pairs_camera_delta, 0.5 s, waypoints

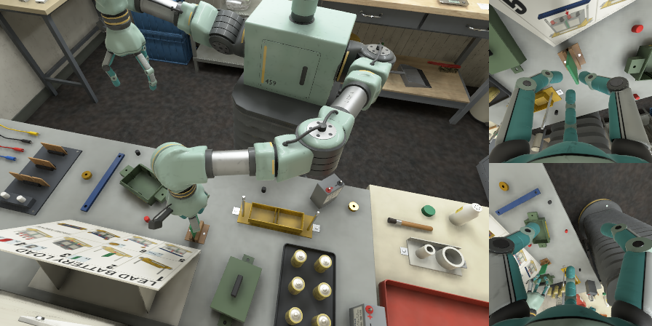R -303 -246 749, -2 58 82, 92 -30 24, 103, tips 0 -60 147, 51 30 146, -51 30 146. L -136 140 692, -2 57 82, -99 -14 8, 30, tips 0 23 146, 20 -11 146, -20 -11 146. Base. Camera 776, 2 -57 -82

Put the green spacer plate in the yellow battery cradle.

R: position x=+0 y=+0 z=+0 grip=-1 thumb thumb_x=+0 thumb_y=+0 thumb_z=+0 index index_x=+0 index_y=+0 index_z=+1 middle middle_x=+0 middle_y=+0 middle_z=+1 | L: position x=+1 y=+26 z=+39 rotation rx=+0.0 ry=+1.1 rz=+2.5 grip=+1 thumb thumb_x=+0 thumb_y=+0 thumb_z=+0 index index_x=+0 index_y=+0 index_z=+0 middle middle_x=+0 middle_y=+0 middle_z=+0
